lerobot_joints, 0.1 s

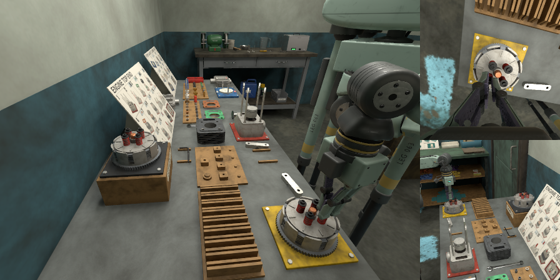R joints -82 99 68 135 -112 -98 -33, 530 66 104, 0 0 -100, -40 -91 0, 5. Torso joints 595. Base. Camera 903 116 431, -58 -64 -51, -75 67 1
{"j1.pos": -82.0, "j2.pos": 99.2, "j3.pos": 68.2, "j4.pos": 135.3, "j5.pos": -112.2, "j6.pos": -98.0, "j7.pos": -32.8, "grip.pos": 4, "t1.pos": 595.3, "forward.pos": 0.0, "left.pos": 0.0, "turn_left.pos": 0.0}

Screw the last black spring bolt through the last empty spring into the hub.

{"j1.pos": -82.4, "j2.pos": 98.9, "j3.pos": 67.9, "j4.pos": 135.6, "j5.pos": -112.1, "j6.pos": -98.0, "j7.pos": -3.7, "grip.pos": 0, "t1.pos": 596.1, "forward.pos": -0.1, "left.pos": 0.0, "turn_left.pos": 0.0}
